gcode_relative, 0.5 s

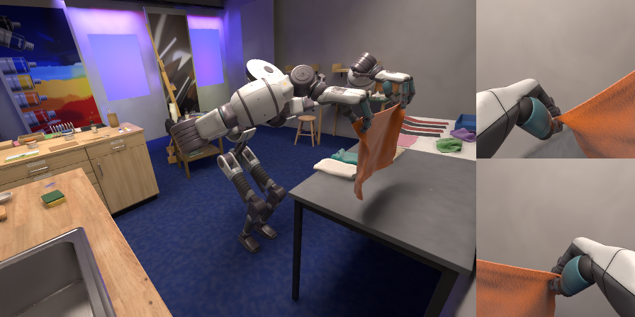R 794 -213 1182, 38 33 -87, 93 -12 36, 0, tips 20 47 154, 31 62 155, 4 60 154. L 791 172 1180, 37 0 -93, -93 0 -37, 0, tips 23 -47 153, 32 -64 155, 5 -57 153. Base. Camera 1071 -965 1407, -72 56 -41, 64 76 -8

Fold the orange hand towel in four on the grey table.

T2 G91 G1 X0.0 Y-0.1 Z-0.3
